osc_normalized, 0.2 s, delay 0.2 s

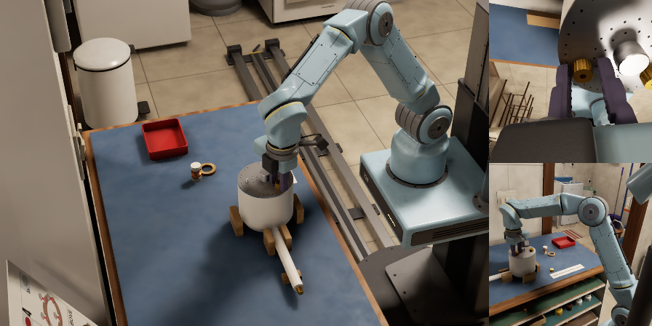R 521 264 1035, 0 0 -100, 37 -93 0, 26. Camera 911 1550 2172, -18 -76 -62, -97 26 -3

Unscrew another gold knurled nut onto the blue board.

[0.029, -0.014, -0.001, 0.001, -0.001, -0.654, 0.29]
